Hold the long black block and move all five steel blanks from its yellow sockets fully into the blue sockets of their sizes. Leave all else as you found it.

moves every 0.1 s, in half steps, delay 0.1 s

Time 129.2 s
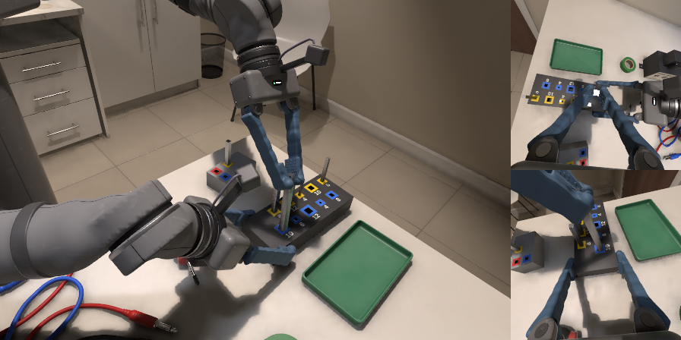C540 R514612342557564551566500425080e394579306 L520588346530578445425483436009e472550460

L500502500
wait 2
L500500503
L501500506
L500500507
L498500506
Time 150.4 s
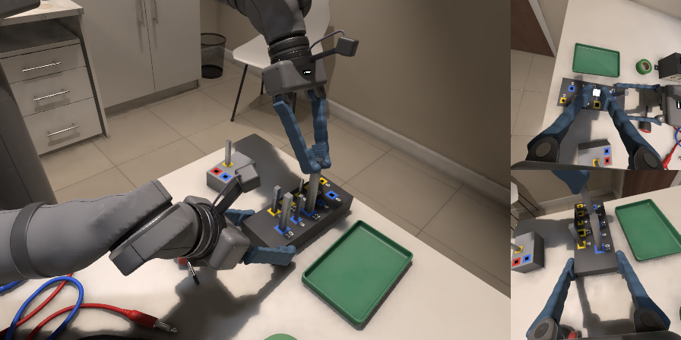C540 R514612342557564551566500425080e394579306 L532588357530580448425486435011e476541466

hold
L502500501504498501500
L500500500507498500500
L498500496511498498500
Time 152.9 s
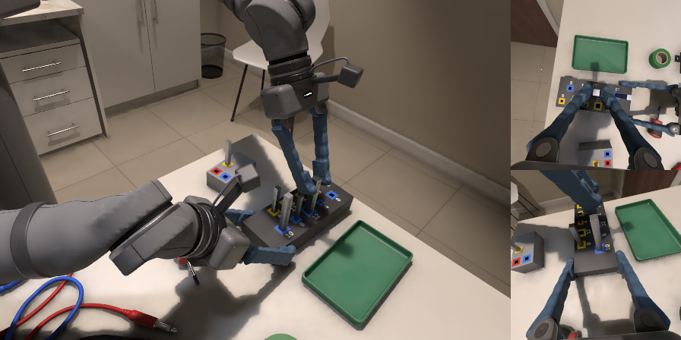C540 R514612342557564551566500425080e394579306 L532594353531588465425500434017e476535452

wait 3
L500492500
L500480500
L500462500
L498452506497500498496
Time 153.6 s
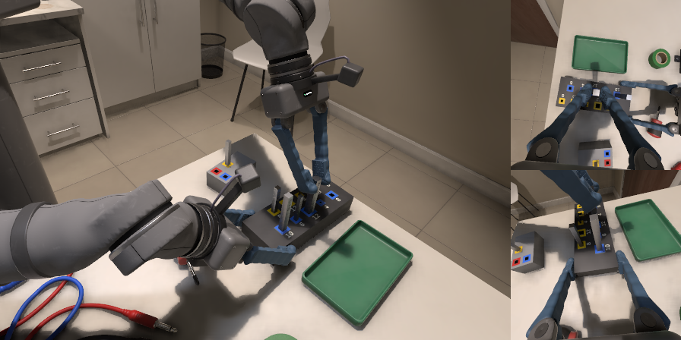C540 R514612342558564551566500425080e394579306 L532593353531588465425500434017e476535452

L492456527490500490500
L485472549482500484500
L481502558479500482500
L480532553481500486500
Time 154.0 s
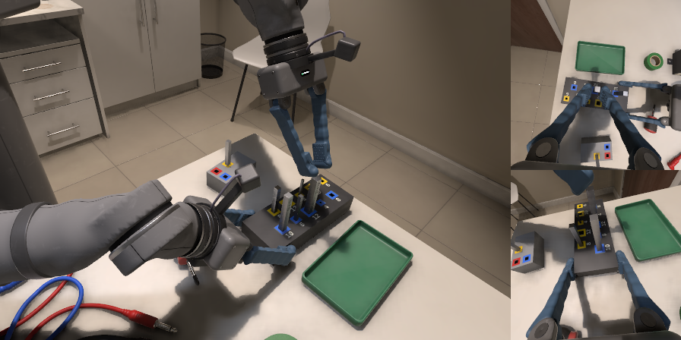C540 R514612342558564551566500425080e394579306 L531586358536584460425501434013e477535465

L486548532487500490500
L492552517
L498542506
L500532503
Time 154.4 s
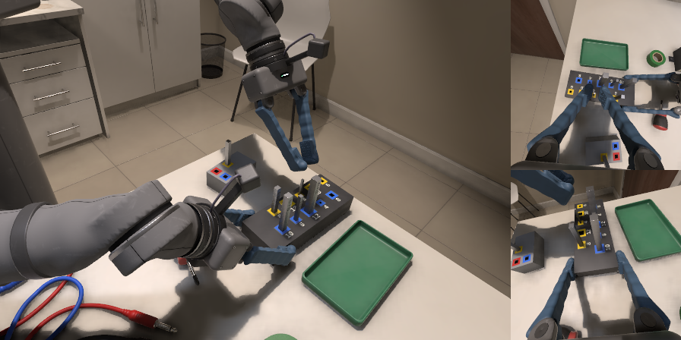C540 R514612342558564551566500425080e394579306 L528592363541579454425500434013e476542472

L502520501
L500512500
hold
hold
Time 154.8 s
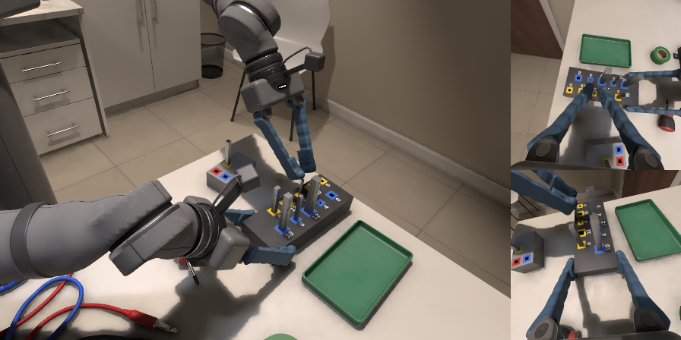C540 R514612342558564551566500425080e394579306 L529596363541579454425500434013e475544472

L500502500
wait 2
L500506500
L500514500
L500526500
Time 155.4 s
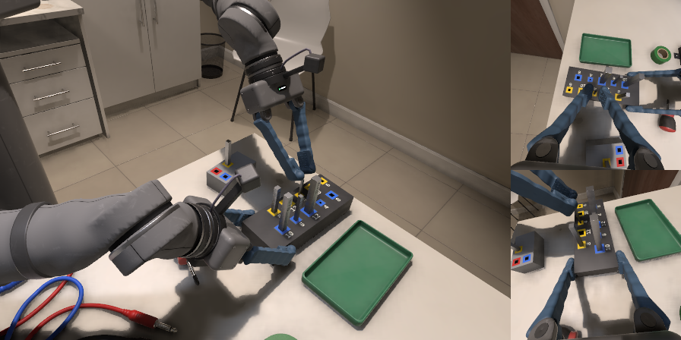C540 R514612342558564551566500425080e394579306 L529597363541579454425500434013e475544472

L498534499
L500534500
L500526500
L500518500
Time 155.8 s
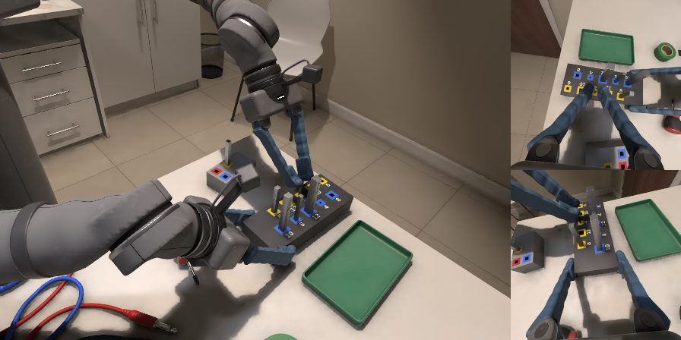C540 R514612342557564551566500425080e394579306 L528601363541579454425500434013e474547472

hold
L500506500
hold
L500502500500500500487
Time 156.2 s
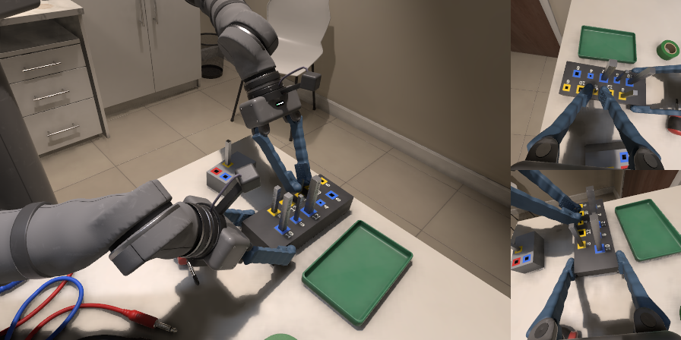C540 R514612342557564551566500425080e394579306 L528604363541579454425500434013e473548472

hold
hold
hold
hold
hold
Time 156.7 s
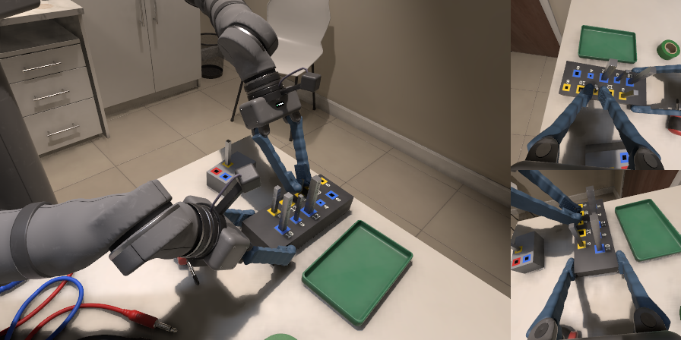C540 R514612342557564551566500425080e394579306 L528604363541579454425500434004e473548472

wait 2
L500496500
L500490500
L500482500
L500474500
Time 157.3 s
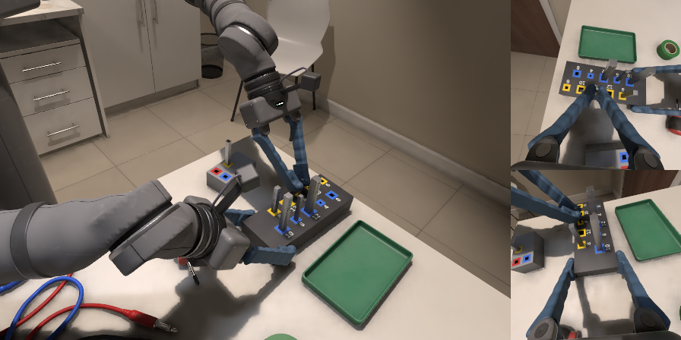C540 R514612342558564551566500425080e394579306 L528603363541579454425500434003e473547472

L500464500
L500456500
L500460500
L500468500
